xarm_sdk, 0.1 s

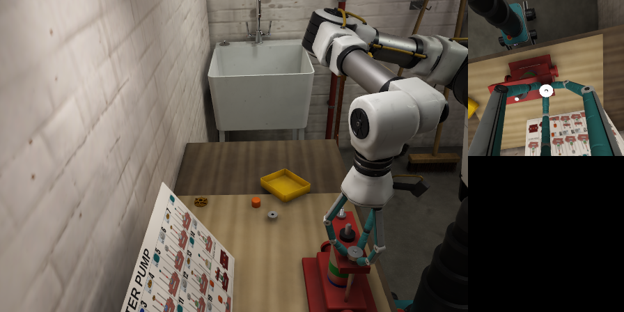R 380 226 221, 0 0 -100, 66 76 0, 24, tips 0 -18 199, 16 9 200, -17 9 199. Camera 560 731 788, 7 -83 -56, -100 -5 -5
arm.set_servo_cartesian([379.7, 225.7, 221.0, 179.8, -0.1, 139.1])
arm.set_gripper_position(116)
arm.move_thumb(0.0, -17.9, 199.3)
arm.move_index(15.9, 9.2, 199.5)
arm.move_middle(-16.6, 8.9, 199.2)

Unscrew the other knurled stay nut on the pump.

arm.set_servo_cartesian([380.6, 225.8, 221.3, 179.8, -0.2, 173.1])
arm.set_gripper_position(42)
arm.move_thumb(0.0, -5.8, 195.3)
arm.move_index(2.9, 1.2, 194.5)
arm.move_middle(-3.6, 2.9, 194.2)
